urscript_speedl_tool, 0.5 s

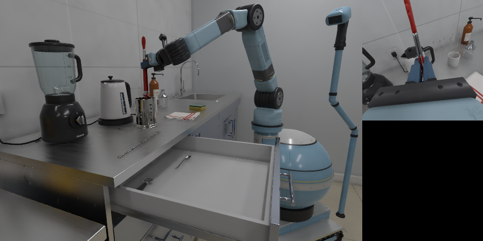R -165 -24 1022, -69 20 70, 72 2 70, 11. Camera 407, 0 23 97, 100 2 0

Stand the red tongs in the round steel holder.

speedl(in_tool([-0.186, 0.009, 0.054, 0.03, 0.04, -0.03]), a=5)
rq_move(239)
